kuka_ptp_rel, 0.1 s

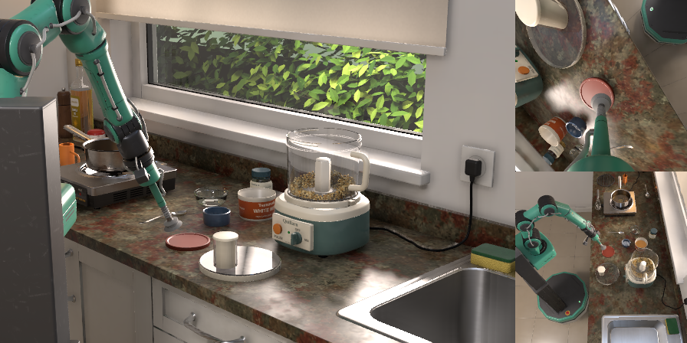R joints 25 7 50 94 -59 15 18, 444 -244 48, 22 -35 -91, -19 90 -39, 40. Torso joints 812. Camera -1426 -487 678, 97 3 -26, 3 -100 0

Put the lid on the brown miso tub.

; hold
